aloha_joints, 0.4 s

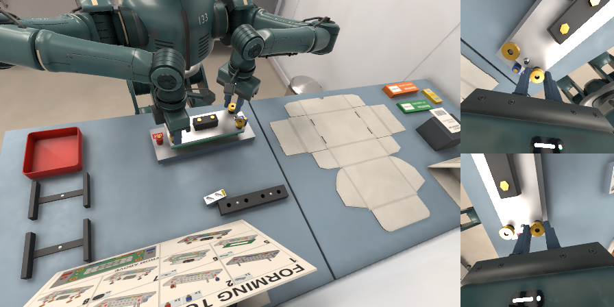R joints 122 38 -107 109 -64 84 157, 405 -131 938, 0 2 -100, 100 -1 0, 27. L joints 104 29 -83 114 -73 97 -155, 358 67 938, 0 0 -100, -88 -48 0, 27. Torso joints 254. Base. Camera 769 -238 1440, -43 36 -83, 45 88 16
[1.822, 0.506, -1.451, 1.982, -1.268, 1.702, -2.701, 0.25, 2.138, 0.658, -1.873, 1.908, -1.123, 1.473, 2.747, 0.24, 0.254, 0.000, 0.000, 0.000]

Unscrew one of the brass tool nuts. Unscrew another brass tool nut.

[1.886, 0.510, -1.519, 1.987, -1.235, 1.647, -2.024, 0.13, 2.062, 0.674, -1.779, 1.906, -1.169, 1.535, 2.087, 0.13, 0.255, 0.000, 0.000, 0.000]
